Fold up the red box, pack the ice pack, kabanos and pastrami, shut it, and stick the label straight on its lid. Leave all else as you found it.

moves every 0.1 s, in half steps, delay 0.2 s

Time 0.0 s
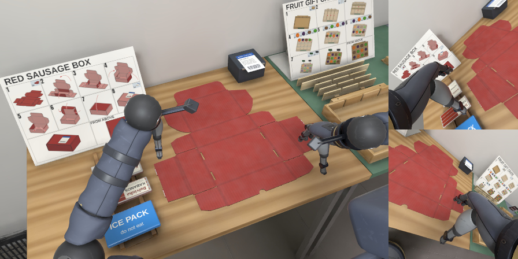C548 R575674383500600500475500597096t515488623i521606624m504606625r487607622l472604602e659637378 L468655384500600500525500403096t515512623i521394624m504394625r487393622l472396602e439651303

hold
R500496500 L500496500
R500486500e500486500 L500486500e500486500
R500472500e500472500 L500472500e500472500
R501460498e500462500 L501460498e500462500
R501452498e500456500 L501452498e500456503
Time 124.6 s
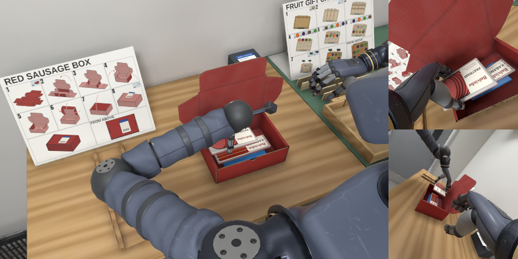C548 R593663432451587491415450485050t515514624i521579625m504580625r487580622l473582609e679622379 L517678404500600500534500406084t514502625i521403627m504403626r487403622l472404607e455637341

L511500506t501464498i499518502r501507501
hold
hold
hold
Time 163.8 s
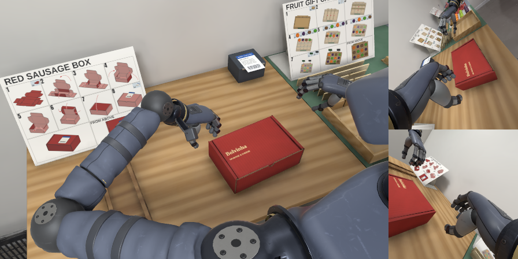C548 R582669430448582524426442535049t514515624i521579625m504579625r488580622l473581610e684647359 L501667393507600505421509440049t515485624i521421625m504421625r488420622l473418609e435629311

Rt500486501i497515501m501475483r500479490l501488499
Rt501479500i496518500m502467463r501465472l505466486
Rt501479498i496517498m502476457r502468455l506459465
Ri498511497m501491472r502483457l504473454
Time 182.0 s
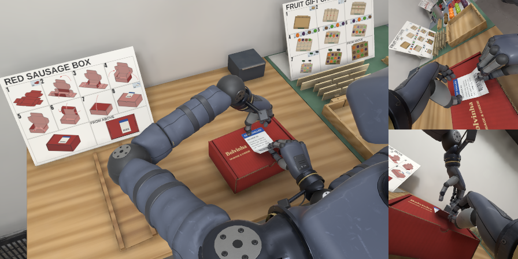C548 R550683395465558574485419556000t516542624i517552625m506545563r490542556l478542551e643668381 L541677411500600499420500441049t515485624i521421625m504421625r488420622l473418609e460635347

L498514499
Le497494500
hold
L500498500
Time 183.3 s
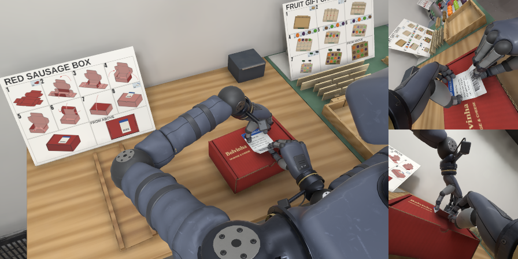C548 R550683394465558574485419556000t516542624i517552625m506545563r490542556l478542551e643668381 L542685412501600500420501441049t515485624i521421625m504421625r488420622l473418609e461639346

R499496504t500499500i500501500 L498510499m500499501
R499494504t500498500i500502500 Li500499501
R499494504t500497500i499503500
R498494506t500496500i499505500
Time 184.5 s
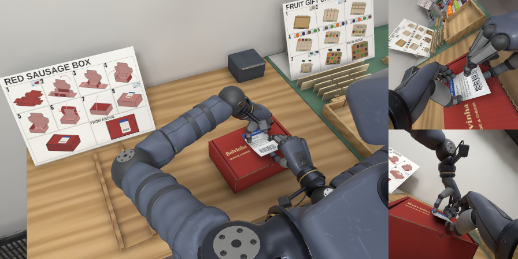C548 R550680395465558574485419556018t516522624i515567626m506543571r490542563l478540556e643667382 L542685412500600500420500441049t515486625i521421625m504421625r488420622l473418609e462639346

R508498486t500505501r500499501l501500502e510514480
R505500491m500500501r500499501
Rt500502500m500500501
Rr500500501 Lm500497501
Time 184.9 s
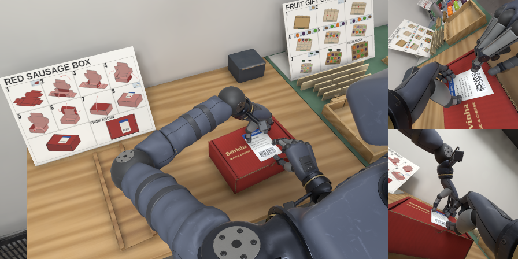C548 R552679390465558574485419556015t515525625i515567626m506543573r490541565l479539558e645670378 L542685412501600501420501441049t515486625i521421625m504421625r488420622l473418609e461639346

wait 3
Lt501500500
R500500503
Lm500496501
hold
hold
R537484514
R575468531 L500508497
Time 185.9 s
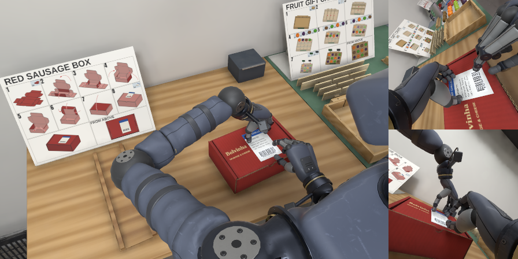C548 R553679390465558574485419556013t515527625i515567626m506543574r490541566l479540559e645670378 L542685412501600501420501441049t515486624i521421625m504421625r488420622l473418609e461639346

R587468545 L503498492m499497501
R582474557e596410497 L508490483
R577478563e591404488 L514490473t500501500
R572480564t500497500i500503500e584406477 L516498467m500502500
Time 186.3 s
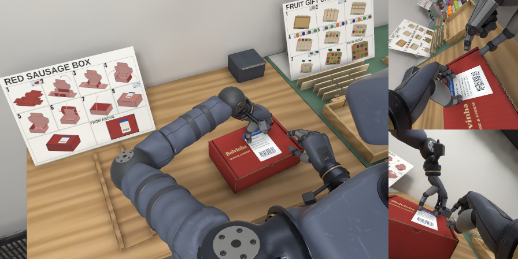C548 R566674396465558574485419556013t515527625i515567626m506543574r490541566l479540559e661660378 L542685411500600500420500440050t515485624i521421625m504419626r488420622l473418609e461639346

R567482563498498499500t500492500i500508500e575408470 L513510474
R559486564497494495500 L506516489m501503499
R545490563493486492500 L502502494
R531494560489480489500 L503490490
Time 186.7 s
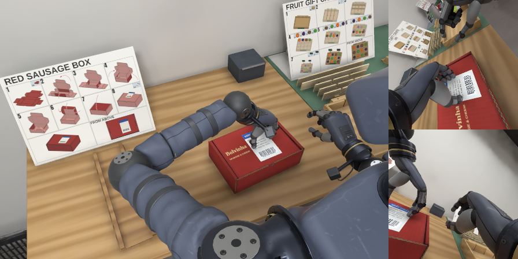C548 R582670410465558573484419557018t515524625i515570626m506543574r490541566l479540559e679638373 L545685405500600500420500440050t515486624i521421625m503419626r488420622l473418609e460639345

R521496557487476484500 L510486477
R515498555485474483500 L516492467
R512500556485472483500 L516502470
R511500557485472483500 L510508480
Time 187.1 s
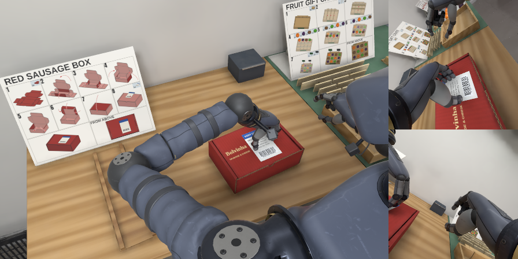C548 R589669423461567563469426559025t515519625i515575626m506543574r490541566l479540559e689623365 L546684402500600500420500440050t515486624i521421625m504421625r488420622l473418609e460639344

R511502557484472482500 L505514491
R509500553485472483500 L501516498
R504496531492482491500 L500510500
L498502499t500499500
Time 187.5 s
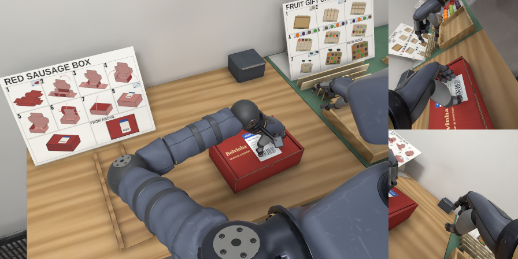C548 R593669437459580543445440558025t515519625i515575626m506543574r490541566l479540559e690618364 L549686397500600500420500440050t515486624i521421625m504421625r488420622l473418609e460641344

L494478498m499499501
L488454496500498500500t499504500i500495501m499494501r500496500l500495500
L466448488501494498500t499511500i500488500m500488500r500489500l500492500
L438456479502490497500t500511500
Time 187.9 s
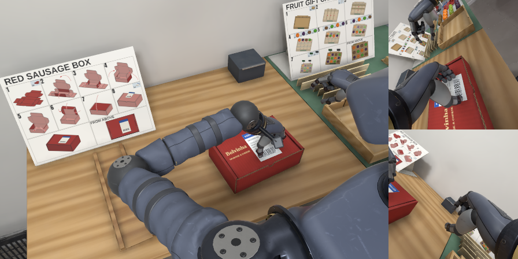C548 R593669439459582539441443557025t515519625i515575626m506543574r490541566l479540559e690618364 L548684397500600500420500440049t515486624i521421625m504421625r488420622l473418609e459640344

L417466470507488495500i500494500
L406470467507486495500l500497499e430480414
L402472466504484495500t500501500e435474408
L404472467504484495500e441472403
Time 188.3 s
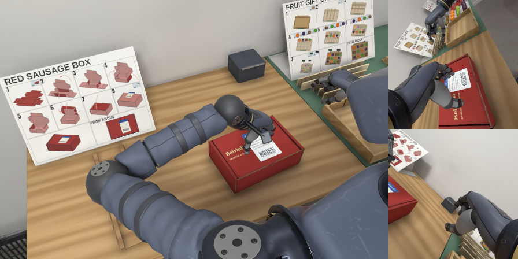C548 R593669439459582539441443557025t515519625i515575626m506543574r490541566l479540559e690618364 L533673392503600504425505434072t515497625i521409625m504409625r488409622l473410609e445634329

L406472467505486494500
L406472467505486494500
L404474467504484495500
L404474467505484497500
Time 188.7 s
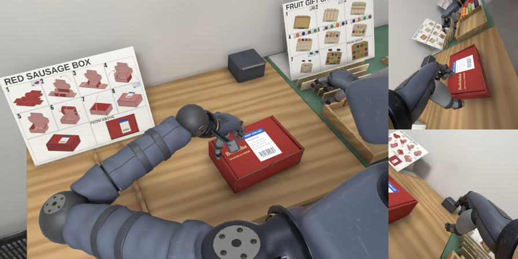C548 R593669439459582539441443557025t515519625i515575626m506543574r490541566l479540559e690618364 L512667386507599509434511426073t515497625i521409626m504409625r488409622l473408608e433629306

L408474468505486497500
L418476471504488495500
L448484482502492497500
L478494493
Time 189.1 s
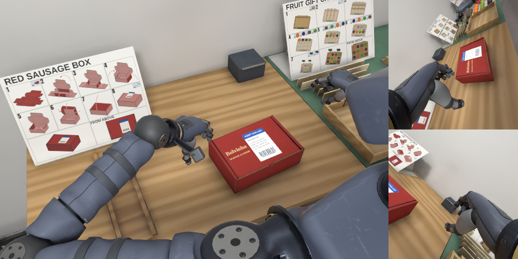C548 R593669439459582539441443557025t515519625i515575626m506543574r490541566l479540559e690618364 L494662379509599513442516420073t515497625i521409626m504409625r488409622l473408608e430624289

L493498499
L499500502
hold
hold
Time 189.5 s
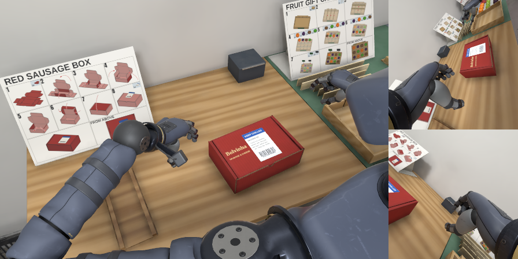C548 R593669439459582540441443557025t515519625i515575626m506543574r490541566l479540559e690618364 L486660377510598515445518418073t515497625i521409626m504409625r488409622l473408608e430621281

hold
hold
hold
hold
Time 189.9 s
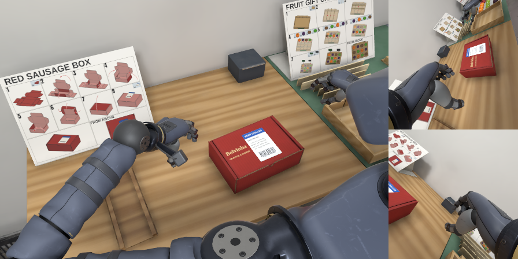C548 R593669439459582540441443557025t515519625i515575626m506543574r490541566l479540559e690618364 L486660377510598515445517418073t515497625i521409626m504409625r488409622l473408608e430621281

hold
hold
hold
hold
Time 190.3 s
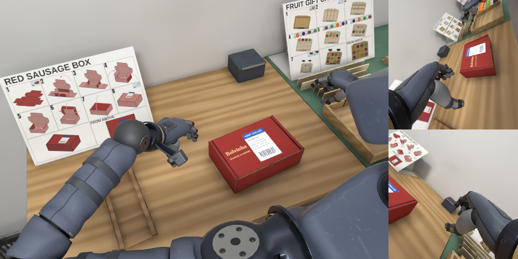C548 R593669439459582540441443557025t515519625i515575626m506543574r490541566l479540559e690618364 L486660377509598514445517418073t515497625i521409626m504409625r488409622l473408608e430621281

hold
hold
hold
hold
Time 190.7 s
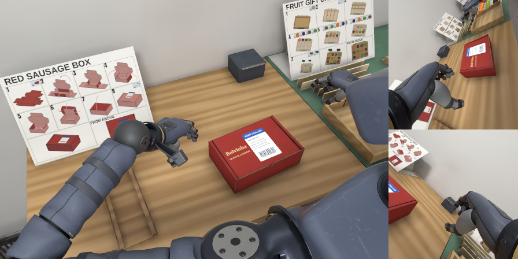C548 R593669439459582540441443557025t515519625i515575626m506543574r490541566l479540559e690618364 L486660377509598514445517418073t515497625i521409626m504409625r488409622l473408608e430621281

done
